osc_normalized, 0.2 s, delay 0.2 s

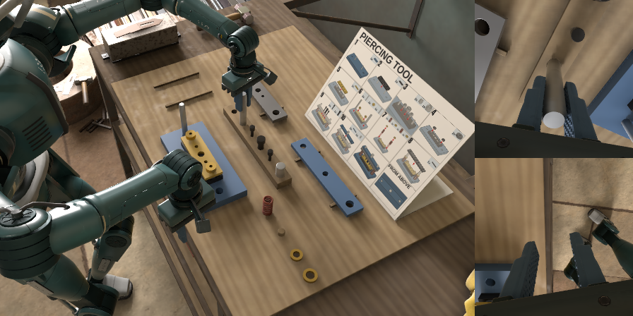R 465 -198 144, 1 0 -100, -72 -69 0, 35. L 556 235 114, 0 0 -100, -70 -71 0, 20. Base. Camera 605 -768 1065, -4 65 -76, 100 6 -1

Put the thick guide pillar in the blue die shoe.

[0.000, 0.000, 0.000, 0.000, 0.000, 0.000, 0.36, -0.002, -0.005, 0.152, 0.002, 0.004, -0.021, 0.99, 0.000, 0.000, 0.000]
